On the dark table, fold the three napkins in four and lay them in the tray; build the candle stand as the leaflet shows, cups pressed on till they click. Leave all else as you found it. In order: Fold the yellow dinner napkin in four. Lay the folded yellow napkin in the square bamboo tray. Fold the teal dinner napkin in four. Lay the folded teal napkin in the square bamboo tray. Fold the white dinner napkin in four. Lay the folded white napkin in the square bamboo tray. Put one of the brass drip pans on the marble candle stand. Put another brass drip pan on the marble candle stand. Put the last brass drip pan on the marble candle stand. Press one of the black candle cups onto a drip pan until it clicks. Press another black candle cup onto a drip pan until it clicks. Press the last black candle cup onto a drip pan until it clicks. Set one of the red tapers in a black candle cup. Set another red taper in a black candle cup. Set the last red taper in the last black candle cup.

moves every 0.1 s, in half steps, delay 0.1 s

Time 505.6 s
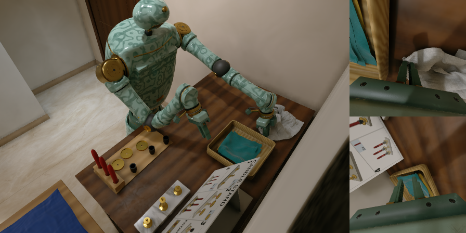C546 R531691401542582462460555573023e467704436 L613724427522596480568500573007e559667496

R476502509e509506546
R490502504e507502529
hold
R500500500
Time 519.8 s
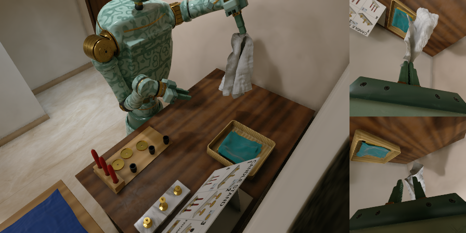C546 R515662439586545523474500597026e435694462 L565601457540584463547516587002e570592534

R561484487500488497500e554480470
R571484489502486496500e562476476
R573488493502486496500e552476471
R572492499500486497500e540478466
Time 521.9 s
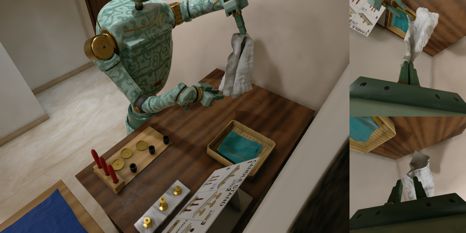C546 R549661439580540544452501588029e457683447 L565601457540584463547516587002e570592534

R523514519e499500493
R526516520e501498499
R525514518e501498499
R519510515500500500500e499498493
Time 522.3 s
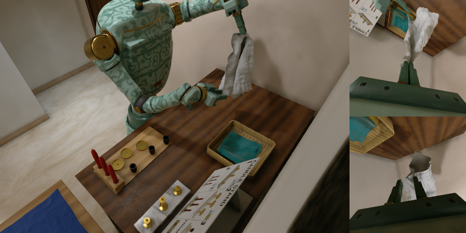C546 R554664442580540544452500588029e457683447 L565601457540584463547516587002e570592534

R511508509e498498491
R504502504e497500494
hold
L499498501500498500500
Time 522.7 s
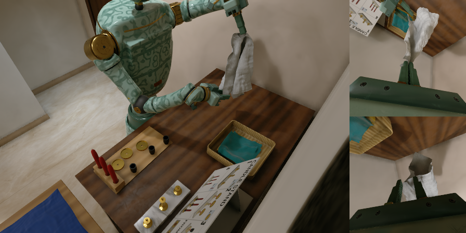C546 R557666444580540544452500588029e456682446 L565601457540584463547516587002e570592534

hold
hold
R503498500
R506496500
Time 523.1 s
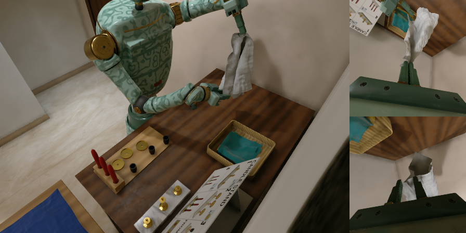C546 R557666444580540544452501588029e456682446 L565601457541584463546516587002e570591534

R507496502
R506496503
hold
hold
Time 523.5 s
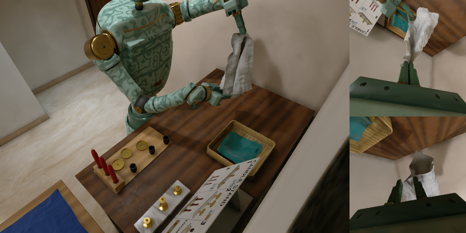C546 R558665445580540544452500588029e458682446 L565601457540584463546516587002e570591534

R500498500500500500491
hold
hold
hold
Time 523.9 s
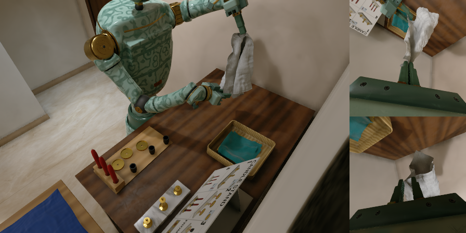C546 R559665445580540544452500588020e458681446 L565601457540584463546516587002e570591534

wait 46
R499500501500500500490
hold
hold
hold
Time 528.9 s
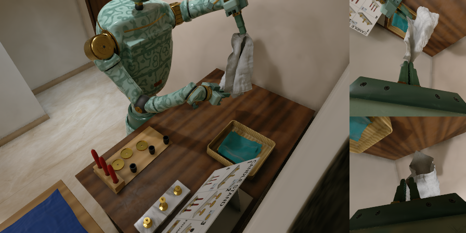C546 R559665445580540544452500588010e458681446 L565601457540584463546516587002e570591534

hold
hold
hold
hold
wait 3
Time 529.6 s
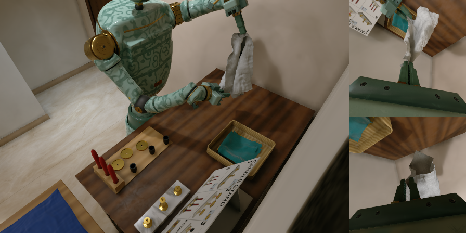C546 R559665445580540544452500588010e458681446 L565601457540584463546516587002e570591534

hold
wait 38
R499498501500500500495
R499498501500500500495
hold
